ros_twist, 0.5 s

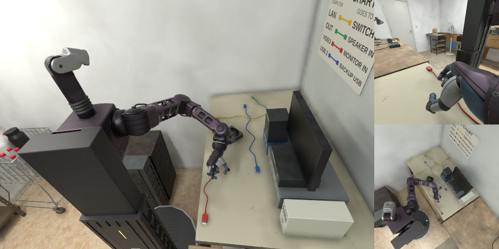R -10 -457 940, -64 -28 -72, -50 86 10, 22, tips 14 16 91, 14 63 92, 5 37 62, -8 34 56, -18 33 50. Base. Camera -499 -464 1632, 77 15 -62, 5 -98 -18

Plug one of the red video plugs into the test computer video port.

twist: {linear: {x: -0.179, y: 0.109, z: -0.040}, angular: {x: -0.12, y: -0.16, z: -1.01}}
gripper: {position: 0.022}
thumb: {thumb_x: 0.000, thumb_y: 0.000, thumb_z: 0.000}
index: {index_x: 0.000, index_y: 0.000, index_z: 0.000}
middle: {middle_x: 0.000, middle_y: 0.000, middle_z: 0.000}
ring: {ring_x: 0.000, ring_y: 0.000, ring_z: 0.000}
little: {little_x: 0.000, little_y: 0.000, little_z: 0.000}
cmd_vel: {linear: {x: 0.000, y: 0.000}, angular: {z: 0.000}}
